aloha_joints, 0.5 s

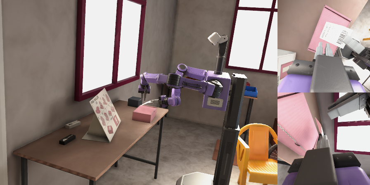R joints 103 -3 49 103 -107 -121 85, 543 -11 154, 94 -25 -23, 24 0 97, 0. L joints 101 24 72 72 -43 -73 -14, 613 48 181, 8 -36 -93, -97 -25 1, 12. Torso joints 726. Base. Camera 128 2058 731, 25 -94 -23, -96 -27 9
[1.759, 0.418, 1.257, 1.260, -0.754, -1.276, -0.245, 0.13, 1.794, -0.052, 0.863, 1.792, -1.865, -2.109, 1.484, 0.00, 0.726, 0.000, 0.000, 0.000]

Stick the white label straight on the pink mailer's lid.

[1.674, 0.175, 1.334, 0.821, -0.609, -1.523, -0.545, 0.13, 1.776, -0.085, 0.883, 1.756, -1.854, -2.112, 1.466, 0.00, 0.727, 0.000, 0.000, 0.000]
